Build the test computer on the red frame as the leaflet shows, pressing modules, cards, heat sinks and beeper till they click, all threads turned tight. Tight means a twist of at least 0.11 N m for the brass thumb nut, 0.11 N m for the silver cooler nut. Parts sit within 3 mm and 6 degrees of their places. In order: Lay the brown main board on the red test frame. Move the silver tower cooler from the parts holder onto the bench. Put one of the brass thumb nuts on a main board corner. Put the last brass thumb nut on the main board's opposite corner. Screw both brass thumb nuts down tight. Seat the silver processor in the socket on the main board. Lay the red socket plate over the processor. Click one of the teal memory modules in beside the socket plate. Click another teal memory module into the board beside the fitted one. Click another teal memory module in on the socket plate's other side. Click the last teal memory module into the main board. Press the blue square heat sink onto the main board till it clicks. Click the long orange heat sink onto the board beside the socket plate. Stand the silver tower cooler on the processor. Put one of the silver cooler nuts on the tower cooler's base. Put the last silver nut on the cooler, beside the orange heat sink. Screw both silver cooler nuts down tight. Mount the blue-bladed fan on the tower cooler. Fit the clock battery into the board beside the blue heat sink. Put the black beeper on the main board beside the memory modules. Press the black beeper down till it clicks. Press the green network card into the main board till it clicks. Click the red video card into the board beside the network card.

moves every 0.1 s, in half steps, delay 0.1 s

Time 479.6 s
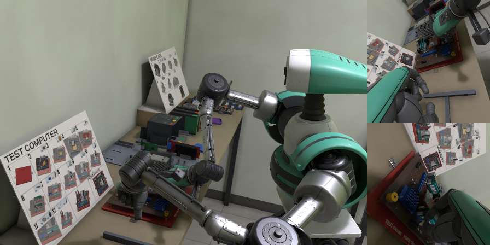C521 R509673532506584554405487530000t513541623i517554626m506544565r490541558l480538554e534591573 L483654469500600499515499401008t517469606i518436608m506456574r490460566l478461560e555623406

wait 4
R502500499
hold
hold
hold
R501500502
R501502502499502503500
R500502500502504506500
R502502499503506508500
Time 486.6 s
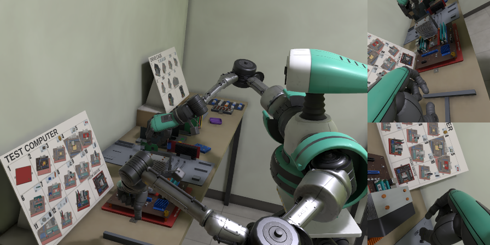C521 R483649583478592532408491462009t515530624i515563625m507544574r491541566l479539559e574591634 L483654469500600499515499401008t517469606i518436608m506456574r490460566l478461560e555623406

R446524602492452488500
R449520593492456491500
R452520589492460491500
R452518589493462490500e478524496 Le500498500
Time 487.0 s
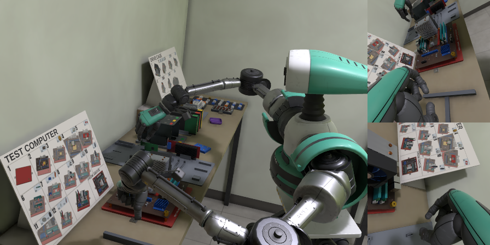C521 R473654600477595520422495438009t515530624i515563625m507544574r491541566l479539559e579597638 L483654469500600499515499401008t517469606i518436608m506456574r490460566l478461560e555623406

R454520585494460492500e462536487
R456534578494462492500e449540479
R460548573494464492500e433534466
R470562555495472493500
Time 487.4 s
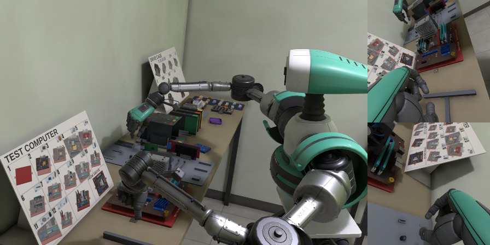C521 R463663619481598508444496417009t515530624i515563625m507544574r491541566l479539559e568605633 L483654469500600499515499401008t517469606i518436608m506456574r490460566l478461560e555623406

R483572528497486499500
R495572511500496500500
R501556504
R501534502
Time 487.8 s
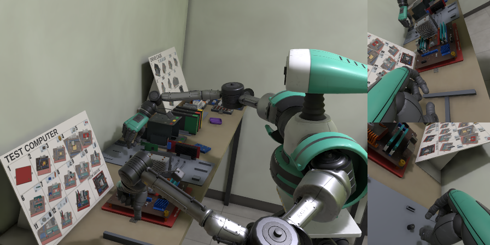C521 R462675621481598507447496415009t515530624i515563625m507544574r491541566l479539559e562612629 L483654469500600499515499401008t517469606i518436608m506456574r490460566l478461560e555623406

R500514500
R500502500501500502500
hold
hold
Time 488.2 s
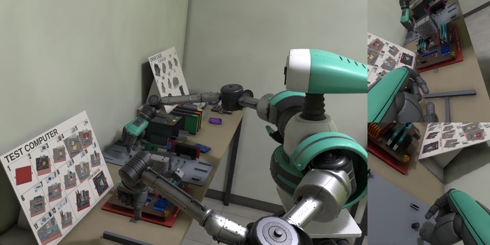C521 R462678621480598507447496415009t515530624i515563625m507544574r491541566l479539559e562612629 L483654469500600499515499401008t517469606i518436608m506456574r490460566l478461560e555623406

R500512500502500499500
R499526503
R499530503
R498524501
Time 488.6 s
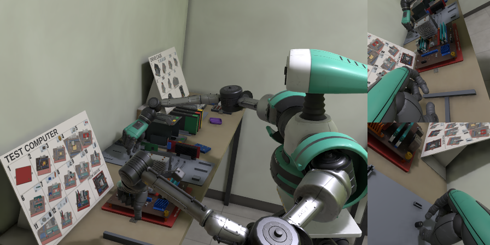C521 R462683621481598508447497415009t515530624i515563625m507544574r491541566l479539559e561614628 L483654469500600499515499401008t517469606i518436608m506456574r490460566l478461560e555623406

R501518497
R502512499
hold
R500502500
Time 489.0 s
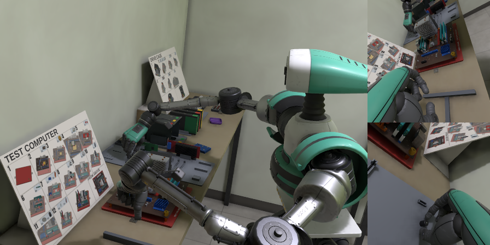C521 R462685621481598508447497415009t515530624i515563625m507544574r491541566l479539559e561616627 L483654469500600499515499401008t517469606i518436608m506456574r490460566l478461560e555623406

R500500500
hold
Rt500503500i500498500
Rt500505500i500495500
Rt500505500
Rt500505500i500495500
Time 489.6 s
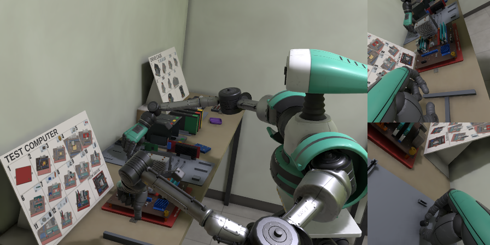C521 R462685621481598508447497415003t515534624i516560626m507544574r491541566l479539559e560616627 L483654469500600499515499401008t517469606i518436608m506456574r490460566l478461560e555623406

Rt500504500i500495500
Rt500502499i500497499
Rt501506498i501493497m500499499r499500498l500500499
Rt501509496i501491496m500500497r499500497l500500497
